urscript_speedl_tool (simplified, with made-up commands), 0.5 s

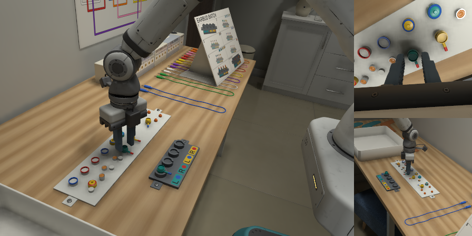R -97 430 551, 1 100 0, 68 0 73, 27. Base. Camera 464, 5 52 85, 100 -10 0

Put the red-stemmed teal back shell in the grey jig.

speedl(in_tool([0.001, 0.000, 0.019, 0.00, 0.00, 0.00]), a=5)
rq_move(192)
set_base([0.000, 0.000, 0.000])
